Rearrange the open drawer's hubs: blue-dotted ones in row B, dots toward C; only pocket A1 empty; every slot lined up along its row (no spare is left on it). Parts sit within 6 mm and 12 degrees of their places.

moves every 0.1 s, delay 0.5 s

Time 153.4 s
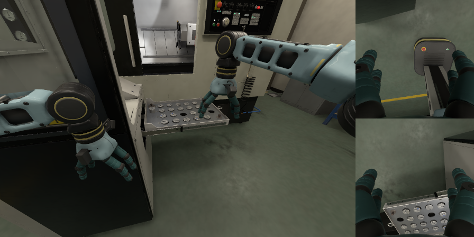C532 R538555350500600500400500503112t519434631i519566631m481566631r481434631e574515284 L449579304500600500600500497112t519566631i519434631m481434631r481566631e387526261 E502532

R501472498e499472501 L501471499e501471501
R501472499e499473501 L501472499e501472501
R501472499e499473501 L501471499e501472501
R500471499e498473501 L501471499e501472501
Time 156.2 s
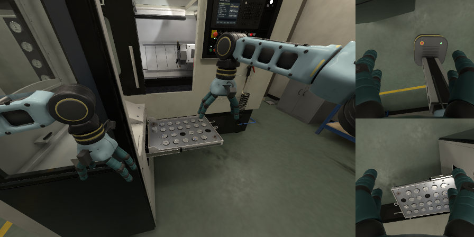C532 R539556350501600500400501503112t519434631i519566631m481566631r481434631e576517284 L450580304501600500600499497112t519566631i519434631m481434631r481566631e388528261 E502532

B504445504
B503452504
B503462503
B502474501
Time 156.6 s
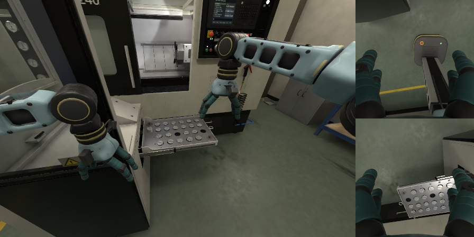C532 R539556350500600500400500503112t519434631i519566631m481566631r481434631e571517284 L450580304500600500600500497112t519566631i519434631m481434631r481566631e383527261 E502532

B501488501
B503496500
B509496500
B516491500
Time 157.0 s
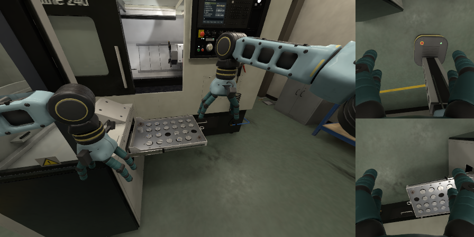C532 R538557350500600500400500503112t519434631i519566631m481566631r481434631e573517284 L449580304500600500600500497112t519566631i519434631m481434631r481566631e385528261 E502532

B523486500
B530481500
B535477500
B540474500
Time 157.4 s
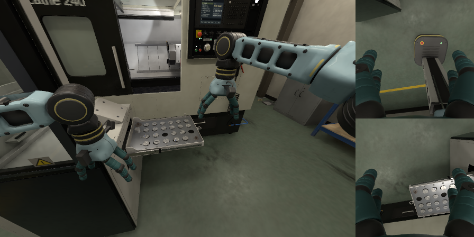C532 R538556351501600500400501502112t519434631i519566631m481566631r481434631e575517285 L449580305500600500600500497112t519566631i519434631m481434631r481566631e387528262 E502532

B545472500
B549470501
B552468501
B554466500
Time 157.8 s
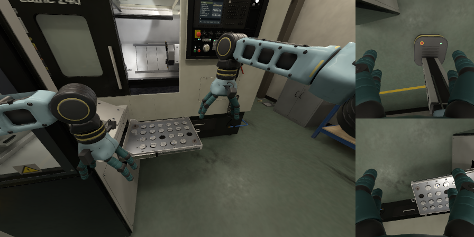C532 R539557351500600500400500503112t519434631i519566631m481566631r481434631e574517285 L450580305500600500600500497112t519566631i519434631m481434631r481566631e387528261 E502532

B555465500
B556465500
B555466500
B554467500
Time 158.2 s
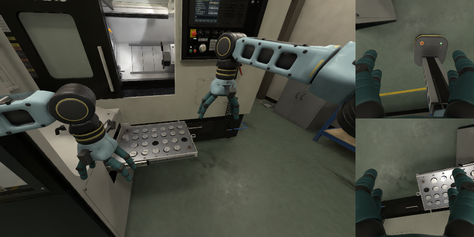C532 R538556351500600500400500503112t519434631i519566631m481566631r481434631e572517282 L450580304500600500600500497112t519566631i519434631m481434631r481566631e385528258 E502532

B551468500
B548470500
B544472500
B539475500
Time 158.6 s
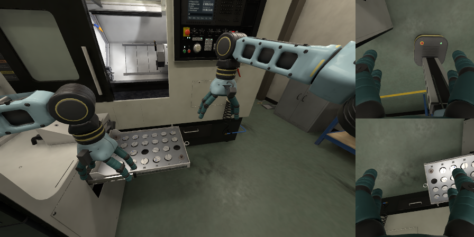C532 R538556350500600500400500503112t519434631i519566631m481566631r481434631e574517284 L449580304500600500600500497112t519566631i519434631m481434631r481566631e386528260 E502532

B534479500
B528483500
B522486500
B515491500
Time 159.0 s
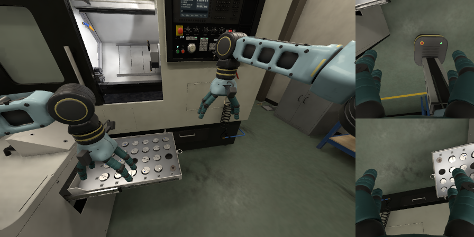C532 R538556350500600500400500503112t519434631i519566631m481566631r481434631e574516283 L449580304500600500600500497112t519566631i519434631m481434631r481566631e386528260 E502532

B507495500
B503500501
B507505503
B514510505
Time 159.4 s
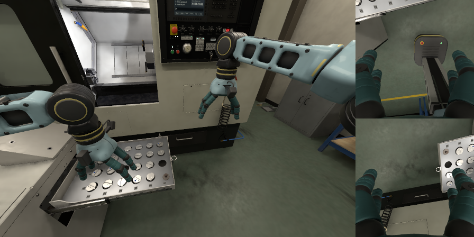C532 R538556350500600500400500503112t519434631i519566631m481566631r481434631e574516283 L449580304500600499600500497112t519566631i519434631m481434631r481566631e386528260 E502532

B522514508
B529519511
B535524513
B541528515
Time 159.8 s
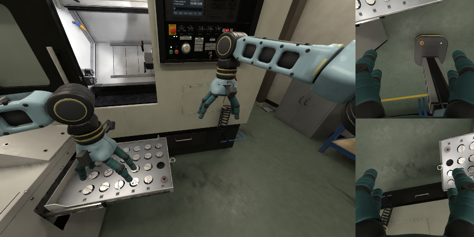C532 R538556350500600500400500503112t519434631i519566631m481566631r481434631e574517285 L449579304500600500600500497112t519566631i519434631m481434631r481566631e386528262 E502532

B545531517
B549534519
B552535520
B553536520
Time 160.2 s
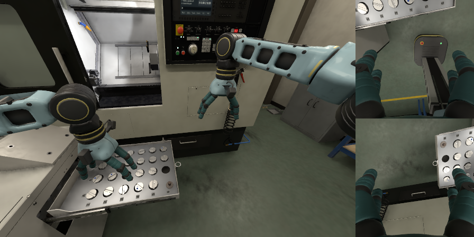C532 R538557351500600500400500502112t519434631i519566631m481566631r481434631e573517285 L449580305500600499600500497112t519566631i519434631m481434631r481566631e386528261 E502532

B554537520
B554537520
B552536520
B549534519
